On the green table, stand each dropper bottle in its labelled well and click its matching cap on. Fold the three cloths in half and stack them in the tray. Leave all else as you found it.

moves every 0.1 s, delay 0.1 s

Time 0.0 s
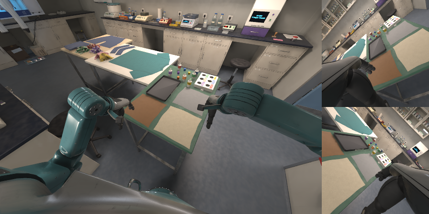C548 R553594324500600500526500597096t515488623i521606624m504606625e610562266 L460602328500600500474500403096t515512623i521394624m504394625e415605272 E514548

hold
E491500
E468498
E436497
E403495
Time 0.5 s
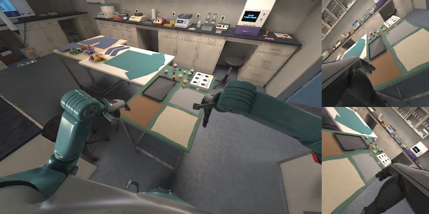C547 R542594330500600500515500599096t515488623i521606624m504606625e606562278 L449602323500600500485500401096t515512623i521394624m504394625e411605262 E508548

E377494
E363493
E362493
E375494
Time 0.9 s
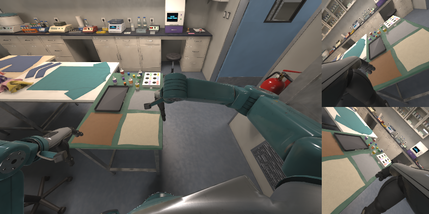C546 R484595337500600500460500592096t515488623i521606624m504606625e565562327 L408603282500600500540500408096t515512623i521394624m504394625e408606210 E476546

E400495
E435497
hold
hold
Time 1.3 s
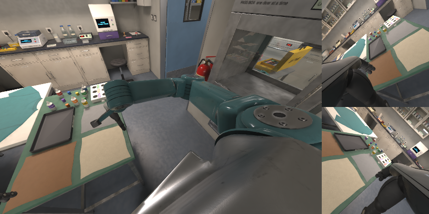C545 R448595324500600500431500572096t515488623i521606624m504606625e528563343 L397603247500600500569500428096t515512623i521394624m504394625e421606179 E456545

hold
hold
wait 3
E512501
E539505
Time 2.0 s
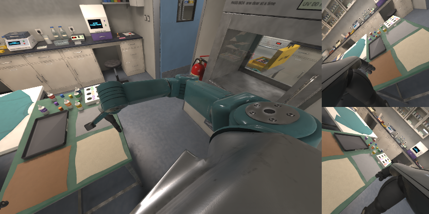C545 R447595324500600500430500571096t515488623i521606624m504606625e526563343 L396603245500600500570500429096t515512623i521394624m504394625e422606178 E455545

E572510
E599514
E611515
E604514
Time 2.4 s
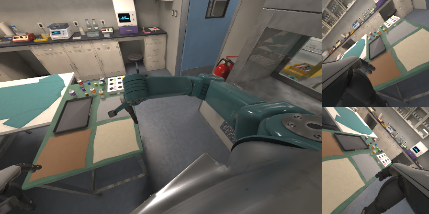C547 R478594336500600500455500589096t515488623i521606624m504606625e559562331 L406603277500600500545500411096t515512623i521394624m504394625e410605205 E473547

E578510
hold
hold
hold
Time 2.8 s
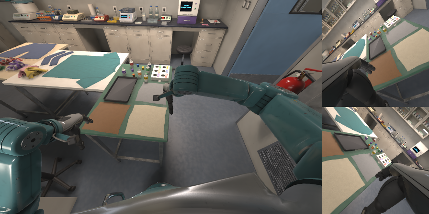C550 R512594338500600500486500599096t515488623i521606624m504606625e588561307 L425602305500600500514500401096t515512623i521394624m504394625e406604236 E491550

hold
hold
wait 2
B501498499
B503492497
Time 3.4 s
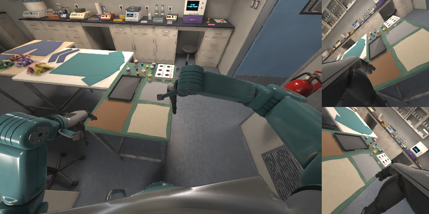C550 R514594338500600500487500599096t515488623i521606624m504606625e589561306 L426602306500600500513500401096t515512623i521394624m504394625e406604237 E492550

B507482494
B512471490
B515462487
B518454485
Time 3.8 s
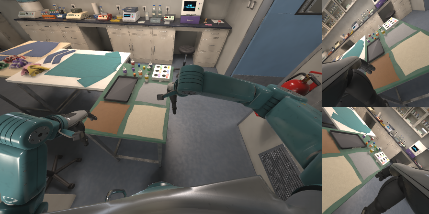C550 R514594338500600500487500599096t515488623i521606624m504606625e592561307 L426602306500600500513500401096t515512623i521394624m504394625e409605239 E492550

B520448482
B522443480
B523440479
B524439479
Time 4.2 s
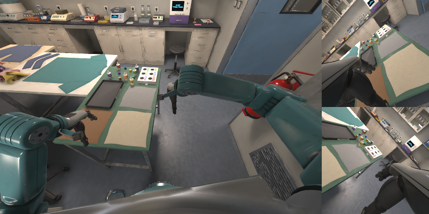C550 R514594338500600500487500599096t515488623i521606624m504606625e593561307 L426602306500600500513500401096t515512623i521394624m504394625e409604239 E492550

B524440479
B523442480
B521445481
B519450483
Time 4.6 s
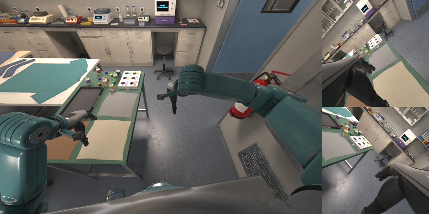C550 R514594338500600500487500599096t515488623i521606624m504606625e592561307 L426602306500600500513500401096t515512623i521394624m504394625e409604239 E492550

B517458486
B514466488
B510475491
B506485495
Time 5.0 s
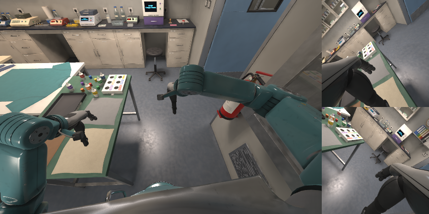C550 R514594338500600500487500599096t515488623i521606624m504606625e590561306 L426602306500600499513499401096t515512623i521394624m504394625e407604237 E492550

hold
B500499500
hold
B501498499
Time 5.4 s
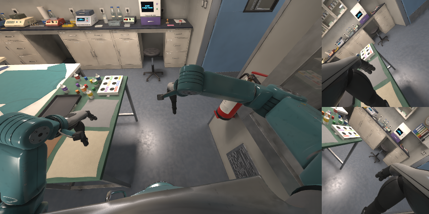C550 R514594338500600500487500599096t515488623i521606624m504606625e589561306 L426602306500600500513500401096t515512623i521394624m504394625e406604237 E492550

B502497498
B502495498
B502495499
B502494498
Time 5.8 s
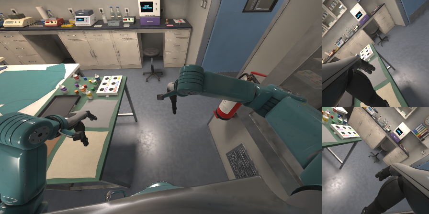C550 R514594338500600500487500599096t515488623i521606624m504606625e589561306 L426602306500600500513500401096t515512623i521394624m504394625e406604237 E492550

B502494498
B503493498
B503493498
B503492497
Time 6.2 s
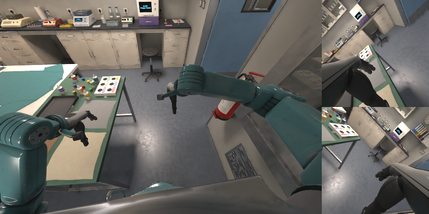C550 R514594338500600500487500599096t515488623i521606624m504606625e589561306 L426602306500600500513500401096t515512623i521394624m504394625e406604237 E492550

B503491497
B504491497
B504491497
B504491496
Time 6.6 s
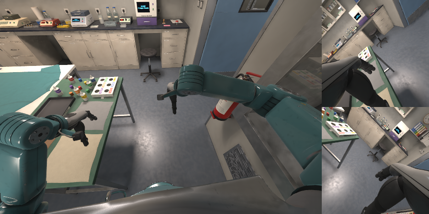C550 R514594338500600500487500599096t515488623i521606624m504606625e589561306 L426602306500600500513500401096t515512623i521394624m504394625e406604237 E492550

B504490496
B504490497
B504490497
B504490497
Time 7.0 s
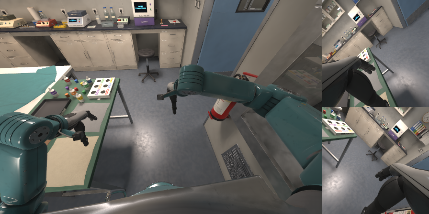C550 R514594338500600500487500599096t515488623i521606624m504606625e589561306 L426602306500600500513500401096t515512623i521394624m504394625e406604237 E492550

B504490496
B504491496
B504491497
B504491497
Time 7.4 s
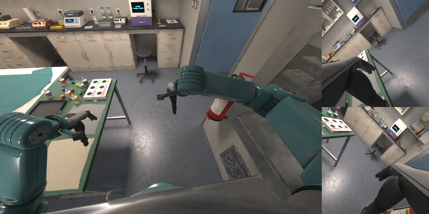C550 R514594338500600500487500599096t515488623i521606624m504606625e589561306 L426602306500600500513500401096t515512623i521394624m504394625e406604237 E492550

B503491497
B503492497
B503492498
B503493498
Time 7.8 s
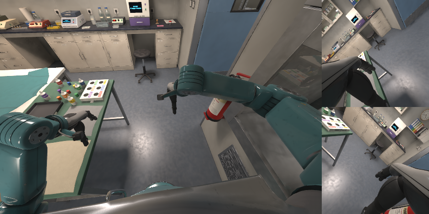C550 R514594338500600500487500599096t515488623i521606624m504606625e589561306 L426602306500600500513500401096t515512623i521394624m504394625e406604237 E492550

B503494498
B502494498
B502495498
B502496498
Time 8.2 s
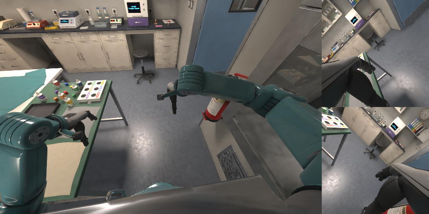C550 R514594338500600500487500599096t515488623i521606624m504606625e589561306 L426602306500600500513500401096t515512623i521394624m504394625e406604237 E492550

B502497498
B501497499
hold
hold
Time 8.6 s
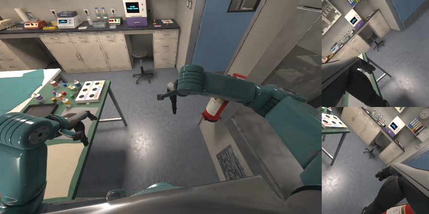C550 R514594338500600500487500599096t515488623i521606624m504606625e589561306 L426602306500600500513500401096t515512623i521394624m504394625e406604237 E492550

hold
hold
hold
hold
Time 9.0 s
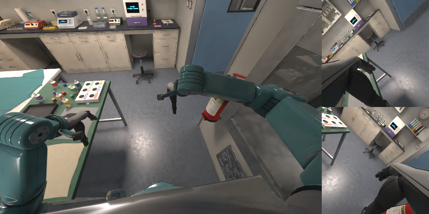C550 R514594338500600500487500599096t515488623i521606624m504606625e589561306 L426602306500600500513500401096t515512623i521394624m504394625e406604237 E492550

hold
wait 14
B502499503
B508497510
B517493521
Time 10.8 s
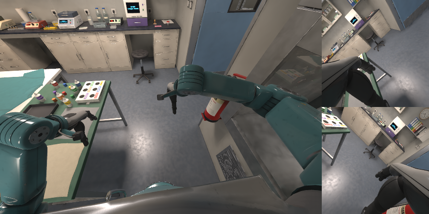C550 R514593338500600500487500599096t515488623i521606624m504606625e589561307 L426602306500600500513500401096t515512623i521394624m504394625e406605237 E492550

B527490532
B535487542
B543485551
B549482559
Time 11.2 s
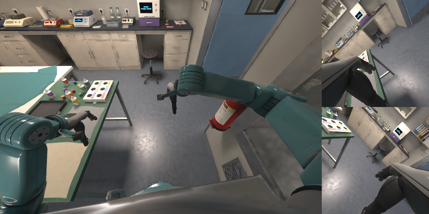C550 R514594338500600500487500599096t515488623i521606624m504606625e589561306 L426602306500600500513500401096t515512623i521394624m504394625e406605237 E492550

B555481566
B559480572
B562479575
B564479577
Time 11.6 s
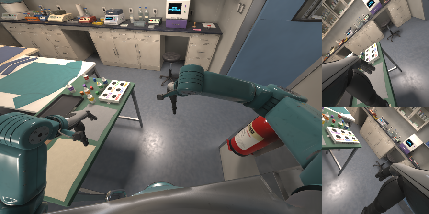C550 R514594338500600500487500599096t515488623i521606624m504606625e589561306 L426602306500600500513500401096t515512623i521394624m504394625e406604237 E492550

B565479578
B564479577
B561480574
B557481569
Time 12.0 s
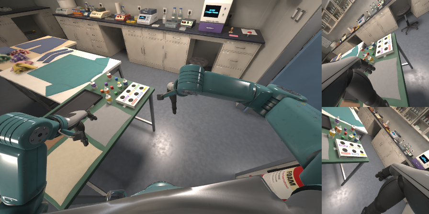C550 R514594338500600500487500599096t515488623i521606624m504606625e588561306 L426602306500600500513500401096t515512623i521394624m504394625e406604236 E492550

B552482564
B547483557
B540486548
B532488539
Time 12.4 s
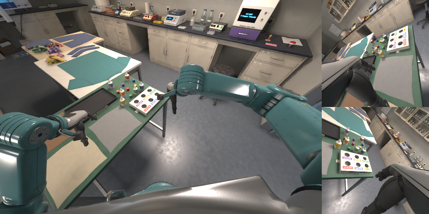C550 R514594338500600500487500599096t515488623i521606624m504606625e588561306 L426602306500600500513500401096t515512623i521394624m504394625e406604236 E492550

B523491529
B514494518
hold
B501497503
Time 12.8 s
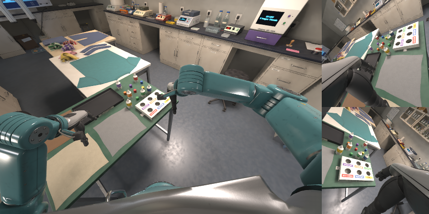C550 R514594338500600500487500599096t515488623i521606624m504606625e589561305 L426602306500600499513499401096t515512623i521394624m504394625e406604236 E492550

B502492505
B506484509
B509478514
B511472518
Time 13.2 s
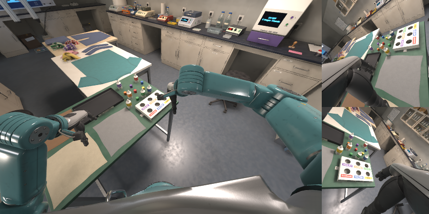C550 R514594338500600500487500599096t515488623i521606624m504606625e589561306 L426602306500600500513500401096t515512623i521394624m504394625e406604237 E492550

B513466522
B515461525
B517456528
B519452531
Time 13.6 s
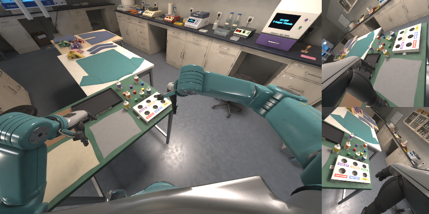C550 R514594338500600500487500599096t515488623i521606624m504606625e589561306 L426602306500600500513500401096t515512623i521394624m504394625e406604237 E492550

B521448534
B523444536
B524441538
B525438540
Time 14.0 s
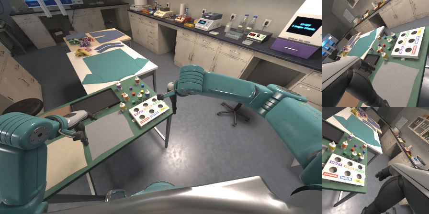C550 R514594338500600500487500599096t515488623i521606624m504606625e589561306 L426602306500600500513500401096t515512623i521394624m504394625e406604237 E492550

B526436541
B526435542
B527434543
B527434543
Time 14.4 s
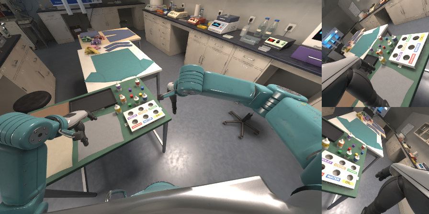C550 R514594338500600500487500599096t515488623i521606624m504606625e589561306 L426602306500600500513500401096t515512623i521394624m504394625e406604237 E492550

B527434543
B527435542
B526436541
B525438540
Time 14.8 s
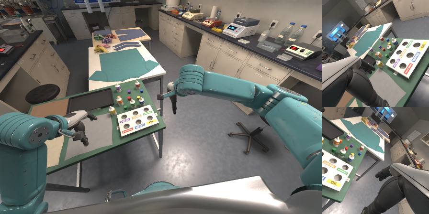C550 R514594338500600500487500599096t515488623i521606624m504606625e588561306 L426602306500600500513500401096t515512623i521394624m504394625e406604237 E492550

B524441539
B522444536
B521448534
B519452531
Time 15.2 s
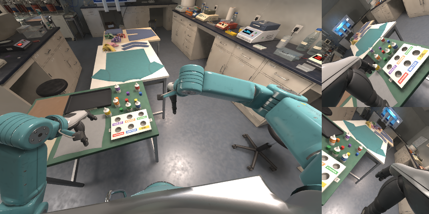C550 R514594338500600500487500599096t515488623i521606624m504606625e588561306 L426602306500600500513500401096t515512623i521394624m504394625e406604237 E492550

B517456528
B515461525
B513467522
B510472518
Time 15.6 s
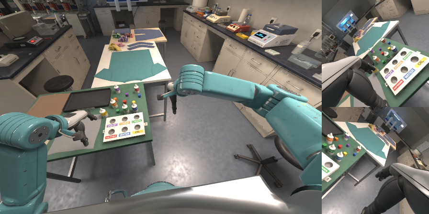C550 R514594338500600500487500599096t515488623i521606624m504606625e588561306 L426602306500600500513500401096t515512623i521394624m504394625e406604237 E492550

B508478514
B506484510
B504491506
B501496503
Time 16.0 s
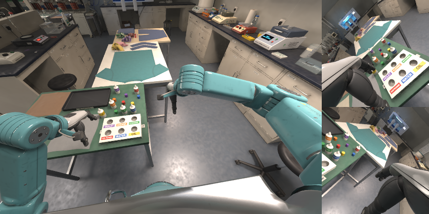C550 R514594338500600500487500599096t515488623i521606624m504606625e588561306 L426602306500600500513500401096t515512623i521394624m504394625e406604237 E492550

B501497504
B502494509
B503488517
B504483524
